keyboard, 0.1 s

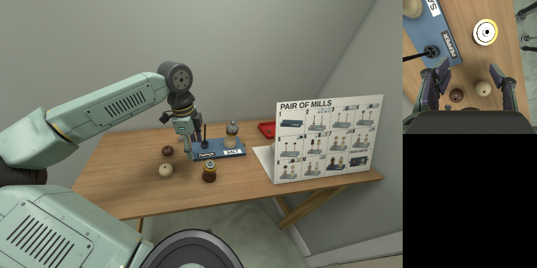R -28 355 334, 15 99 -2, -20 1 -98, 75. Base. Head -9 41. Camera 1339, 0 66 75, 100 0 0

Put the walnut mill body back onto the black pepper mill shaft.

> d15 r2 s11 i1 e2 j2
